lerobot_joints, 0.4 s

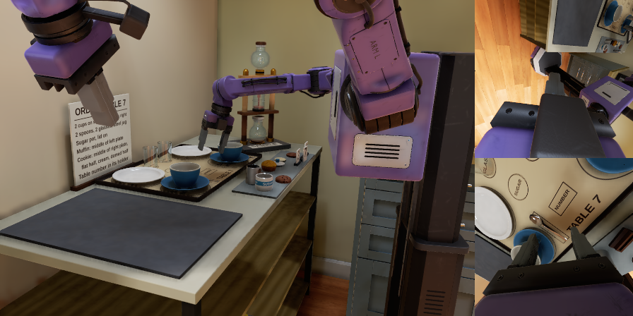R joints 59 79 114 108 -77 -87 -66, 505 -389 110, 23 3 -97, -84 -50 -22, 64. L joints 161 46 -4 66 31 -124 11, 457 481 368, -7 -53 -85, -22 -82 53, 0. Torso joints 738. Base. Camera 201 1000 464, 15 -95 -26, -99 -16 2
{"right_j1.pos": 58.9, "right_j2.pos": 78.7, "right_j3.pos": 114.3, "right_j4.pos": 107.6, "right_j5.pos": -77.2, "right_j6.pos": -86.9, "right_j7.pos": -66.0, "right_grip.pos": 69, "left_j1.pos": 160.7, "left_j2.pos": 46.4, "left_j3.pos": -4.4, "left_j4.pos": 66.0, "left_j5.pos": 31.1, "left_j6.pos": -124.3, "left_j7.pos": 10.7, "left_grip.pos": 0, "t1.pos": 738.2, "forward.pos": 0.0, "left.pos": 0.0, "turn_left.pos": 0.0}

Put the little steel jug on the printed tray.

{"right_j1.pos": 58.5, "right_j2.pos": 92.1, "right_j3.pos": 110.2, "right_j4.pos": 118.4, "right_j5.pos": -56.8, "right_j6.pos": -86.3, "right_j7.pos": -59.0, "right_grip.pos": 69, "left_j1.pos": 160.7, "left_j2.pos": 46.4, "left_j3.pos": -4.4, "left_j4.pos": 66.0, "left_j5.pos": 31.0, "left_j6.pos": -124.3, "left_j7.pos": 10.6, "left_grip.pos": 0, "t1.pos": 738.2, "forward.pos": 0.0, "left.pos": 0.0, "turn_left.pos": 0.0}
